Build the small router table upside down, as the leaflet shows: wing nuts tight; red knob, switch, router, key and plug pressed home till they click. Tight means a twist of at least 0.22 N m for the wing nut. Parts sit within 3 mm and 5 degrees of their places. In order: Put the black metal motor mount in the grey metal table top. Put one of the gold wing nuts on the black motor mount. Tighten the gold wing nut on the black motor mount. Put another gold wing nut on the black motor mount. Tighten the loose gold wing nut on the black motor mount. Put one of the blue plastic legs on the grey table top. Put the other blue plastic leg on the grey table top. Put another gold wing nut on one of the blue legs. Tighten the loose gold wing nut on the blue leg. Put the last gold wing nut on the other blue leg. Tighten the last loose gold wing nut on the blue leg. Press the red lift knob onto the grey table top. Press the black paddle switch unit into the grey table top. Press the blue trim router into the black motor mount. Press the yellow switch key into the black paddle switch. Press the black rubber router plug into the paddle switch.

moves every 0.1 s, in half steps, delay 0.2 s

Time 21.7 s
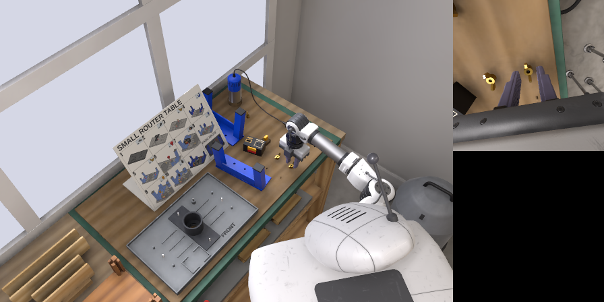C552 R553851499500600500573499432027e611801431

hold
hold
hold
hold
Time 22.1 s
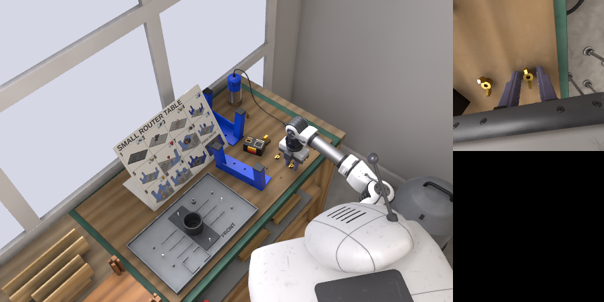C552 R553854499500600499575499433025e611802430

hold
hold
R501472498503498499500
R506444492509496500500
R521436468523492499500
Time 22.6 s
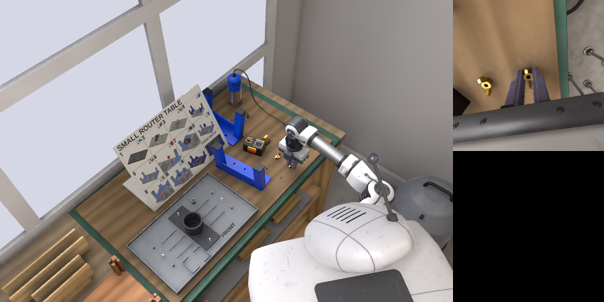C552 R553852499500600500575500434014e611801430

R531442442538486497500
R507454427547480495500
R469464421551478497500
R439476423548478498500
